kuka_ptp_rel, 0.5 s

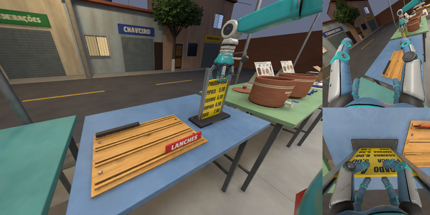R joints 58 92 -67 71 104 -78 -45, 429 -635 227, 5 3 -100, 80 60 5, 42, tips 0 -28 123, 28 0 123, 0 27 123, -28 0 123. L joints 17 45 2 132 -89 49 -90, 414 177 395, 46 -88 -7, -82 -46 33, 126, tips 0 73 123, 73 0 123, 0 -73 123, -73 0 123. Torso joints 461. Base. Head -37 25. Camera 150 -55 339, 73 -54 -43, -60 -80 0

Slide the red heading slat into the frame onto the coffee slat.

R: PTP_REL {A1 11.90, A2 3.73, A3 0.91, A4 3.65, A5 -0.22, A6 -11.07, A7 4.45}
R: GRIP(42.5)
R: SET_thumb({thumb_x 0.0, thumb_y 0.7, thumb_z 0.9})
L: PTP_REL {A1 0.05, A2 0.06, A3 0.06, A4 0.06, A5 0.01, A6 0.01, A7 0.12}
